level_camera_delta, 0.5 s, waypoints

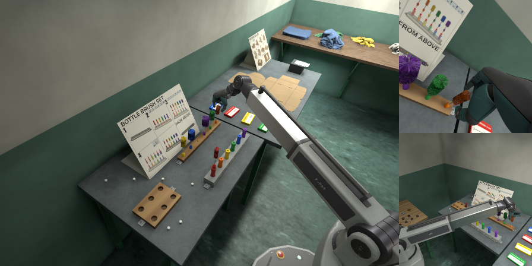R 151 741 1055, 0 100 -1, -74 1 67, 22, tips 15 19 122, 15 76 123, 6 36 87, -8 32 78, -18 32 70. Base. Camera 874, 4 66 75, 100 -6 0

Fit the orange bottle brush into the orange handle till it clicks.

R500500500500500500492t500505500i499491500m500500500r500499499l500500501 B500500500
